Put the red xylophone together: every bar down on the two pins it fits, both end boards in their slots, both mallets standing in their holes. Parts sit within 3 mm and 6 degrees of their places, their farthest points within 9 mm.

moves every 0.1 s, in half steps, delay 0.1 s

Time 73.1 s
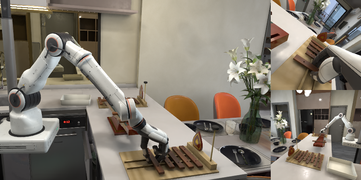C514 R527639485503600501596497528023t521544677i534588678m509588678r486557594l470555584e417513500

Rt503530490i497489496m499487495r500500496l501500496
Rt503528491i498488496r500500496l501501496
R498486502i498486495m500487494r500500496l501501496
R498466502r500500496
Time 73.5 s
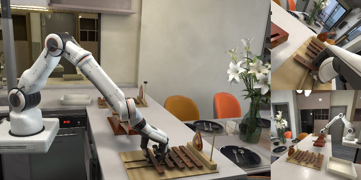C514 R527639485503600501596497528019t522546676i533587678m509587678r486557590l470555581e417513500

R495438508500502500500t502527491r500501496l500501497
R492410519500506500500t502526491i498487496m499487495r500501496l500501497
R484400535500510500500
R479404550500514502500m499488495r499501496l500501497
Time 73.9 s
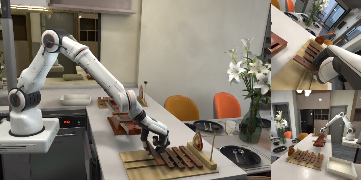C514 R526630486503600501596497527019t522546676i534586678m510587677r486558585l470557577e411508503

R473416564500518502500
R470430575500522502500t502525492i498488496r499501497l500501498
R470446577500522502500t502524492m499488495r500502498l500501499
R473462572500522502500
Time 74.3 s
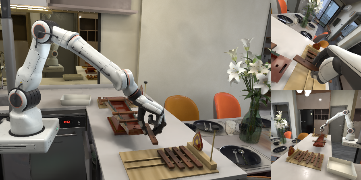C514 R521609500503600501599497513019t522546676i534586678m509587678r486559581l469558573e397500512

R473472566500520502500r500502499
R473478566500520502500
R473480566500520500500
R473484566500520500500
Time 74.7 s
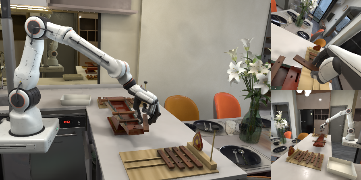C514 R516602515503600500600497497019t522546676i534586678m509587678r486561579l469559572e387496518

R471488567502520502500
R471492571502522502500
R470494577500524502500
R467494585500526502500
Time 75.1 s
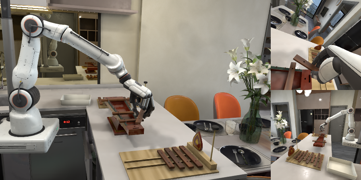C514 R510600530503600500598497481019t522546676i534586678m509587678r486561579l469559572e380494522

R464498595500530500500
R462502599500532500500
R459504602500532502500
R459504602502530502500
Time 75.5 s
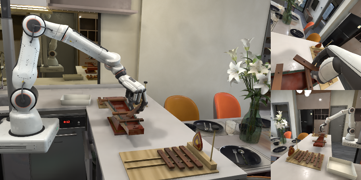C514 R504599547503600499593496463019t522546676i534586678m509587678r486561579l469559572e379494526

R459506602502530502500
R459508602502532504500
R459508604502532504500
R459508602500532504500
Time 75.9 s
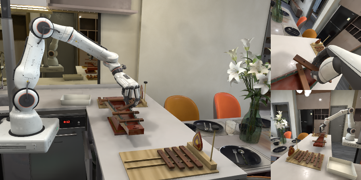C514 R495600572503600498580496440019t522546676i534586678m509587678r486561579l469559572e385497534

R460506600502532504500
R459508602502530502500
R459508602502530502500
R457508602502532504500
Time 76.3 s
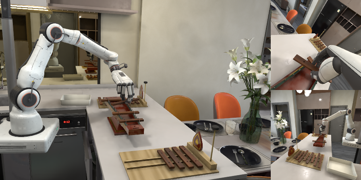C514 R488601591503600497565496424019t522546676i534586678m509587678r486561579l469559572e392502549

R460506600502532504500
R460510598502530502500
R460514598502530502500
R466520581502524504500
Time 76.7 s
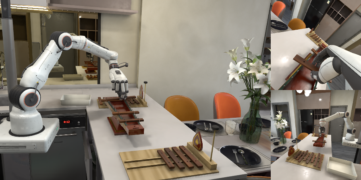C514 R478603616503600496543495410019t522546676i534586678m509587678r486561579l469559572e398514566

R478526554502516504500
R487520527504510502500
hold
R498500498
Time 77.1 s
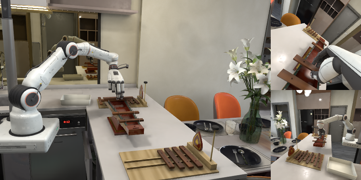C514 R473607630502600495530495405019t522546676i534586678m509587678r486561579l469559572e401525577

hold
hold
hold
hold
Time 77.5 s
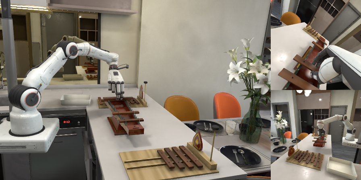C514 R473608630501600496530496405019t522546676i534586678m509587678r486561579l469559572e402525577

R499498494
hold
R498496496
hold
hold
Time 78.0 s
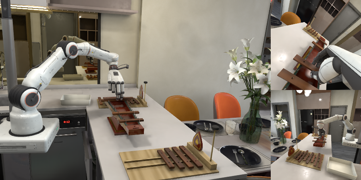C514 R473608629501600496530496405019t522546676i534586678m509587678r486561579l469559572e402524577

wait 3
R496500498
R496504498504502502500
R496506498504504502500
R498508496
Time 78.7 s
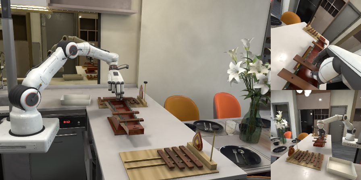C514 R473608629500600497529497404019t522546676i534586678m509587678r486561579l469559572e402524576

R498508498
R498510498
R498510496
R498510496
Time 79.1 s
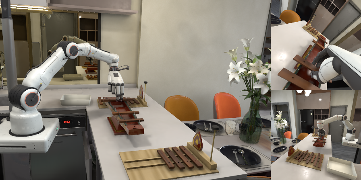C514 R473610629500600498528498404019t522546676i534586678m509587678r486561579l469559572e402525577

R498508498
R498508498
R496508498
R498508498
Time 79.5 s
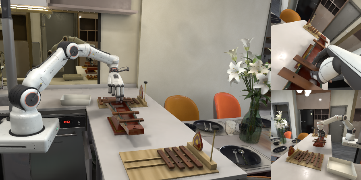C514 R473613629500600498528498404019t522546676i534586678m509587678r486561579l469559572e402526577

R498504498
hold
hold
hold
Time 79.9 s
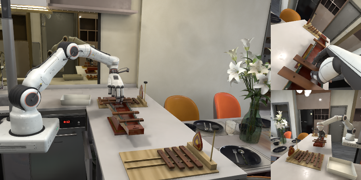C514 R473615629500600498528498404019t522546676i534586678m509587678r486561579l469559572e403526577

hold
Rt501512497i499494498m500494498
Rt499500500i500499500m500499500
Rt500499500i500501500m500501500
Rt500499500i500502500m500502500
Rt500499500i500502500m500502500
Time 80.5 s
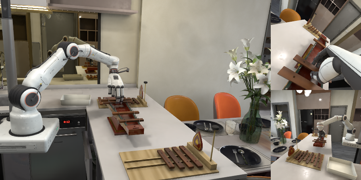C514 R473615629500600498528498404022t521544677i534587678m509588678r486561579l469559572e403526577

Rt500498500i500503500m500503500
Rt500495500i500505500m500505500r500500504l501498503
Rr500498505l501496505
Ri499503500r500497510l501497507
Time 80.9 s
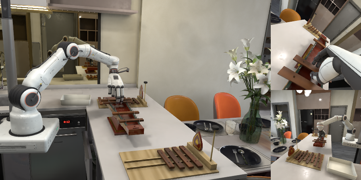C514 R473614629500600498528498404027t521542677i534590678m509591678r486561579l469559572e403526577

Rl500499504
R499486494r500500505l501500503
R501466490502498500500r500500503l501500502
R511450473502492500500r500500503l501500502
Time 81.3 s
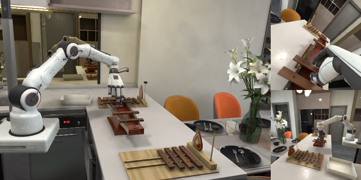C514 R473614629500600498528498404034t521539677i534594678m509594678r486558590l469556580e402525577

R524444444500482500500l500500503
R534454419500474500500r500499502
R542472406500472500500l500500503
R544488400500470500500
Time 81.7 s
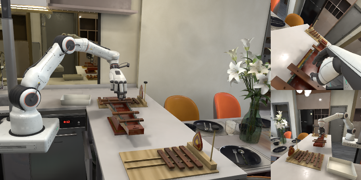C514 R478603619500600499540499408034t521539677i533594678m509594678r486557593l469556583e399515567

R546496400500468498500
R544498400500468498500
R545498398498468498500
R547498398498470498500
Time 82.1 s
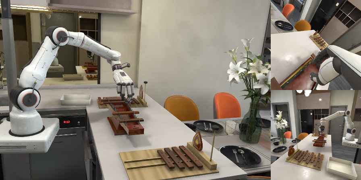C514 R487602600499600500558500418034t521539677i533594678m509594678r486557594l469556585e395505551

R547498396498470496500
R547498396500468496500
R547498398500468498500
R547498398500470498500
